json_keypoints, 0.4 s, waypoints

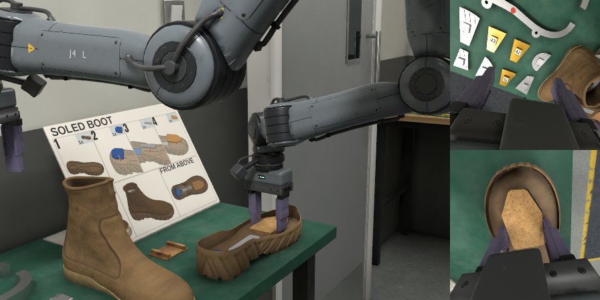R 316 -278 45, 0 0 -100, -96 29 0, 56. L 612 192 262, 0 0 -100, 0 -100 0, 94. Base. Camera -3 812 473, 35 -91 -23, -94 -35 -2
{"right": {"points": [315.9, -278.5, 165.3, 352.0, -289.2, 45.3, 279.4, -267.4, 45.4]}, "left": {"points": [612.1, 192.1, 381.6, 612.2, 135.1, 261.6, 612.2, 249.1, 261.6]}, "base": [0.0, 0.0, 0.000]}

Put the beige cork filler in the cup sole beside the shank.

{"right": {"points": [315.2, -278.3, 163.2, 358.5, -291.4, 43.1, 271.6, -265.1, 43.3]}, "left": {"points": [612.1, 192.0, 381.6, 612.1, 135.0, 261.6, 612.1, 249.0, 261.6]}, "base": [-0.2, -0.1, 0.000]}
